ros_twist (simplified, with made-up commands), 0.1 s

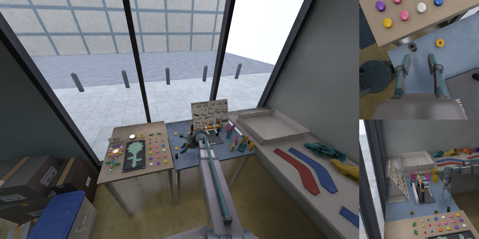R 650 -7 53, 19 52 -83, 94 -35 0, 42. Base. Camera 40 151 823, 78 -18 -60, -22 -98 0

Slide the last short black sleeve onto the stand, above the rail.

twist: {linear: {x: -0.016, y: 0.027, z: -0.033}, angular: {x: 0.06, y: -0.05, z: 0.06}}
gripper: {position: 0.042}
cmd_vel: {linear: {x: 0.000, y: 0.000}, angular: {z: 0.00}}
